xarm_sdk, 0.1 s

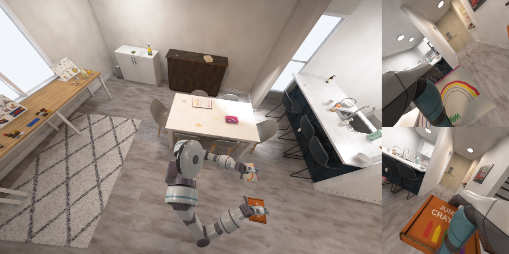R 735 -176 285, 32 13 -94, 94 -9 31, 119, tips 22 -20 148, 30 136 149, 6 135 153. L 736 171 283, 31 14 -94, -94 -8 -33, 119, tips 23 26 145, 30 -138 149, 6 -138 153. Base. Camera 4 -342 1660, 2 61 -79, 99 8 8
right.set_servo_cartesian([735.4, -175.8, 284.8, 161.5, -8.6, 87.2])
right.set_gripper_position(850)
right.move_thumb(22.3, -20.4, 148.0)
right.move_index(29.8, 136.2, 149.3)
right.move_middle(6.1, 135.0, 153.2)
left.set_servo_cartesian([736.3, 171.0, 282.7, -160.8, 6.1, -82.8])
left.set_gripper_position(850)
left.move_thumb(22.9, 26.2, 144.7)
left.move_index(30.2, -138.1, 148.8)
left.move_middle(6.0, -137.9, 152.7)
base.move(0.0, 0.0, 0.0)

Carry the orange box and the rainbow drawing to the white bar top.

right.set_servo_cartesian([735.1, -175.3, 285.7, 161.5, -8.6, 87.2])
right.set_gripper_position(849)
right.move_thumb(19.9, -10.1, 150.0)
right.move_index(29.5, 123.3, 153.3)
right.move_middle(6.2, 122.9, 155.3)
left.set_servo_cartesian([736.0, 171.5, 283.3, -160.8, 6.1, -82.8])
left.move_thumb(19.2, 17.2, 146.6)
left.move_index(30.3, -122.6, 153.4)
left.move_middle(6.4, -124.4, 154.3)
base.move(63.8, -3.6, 0.5)
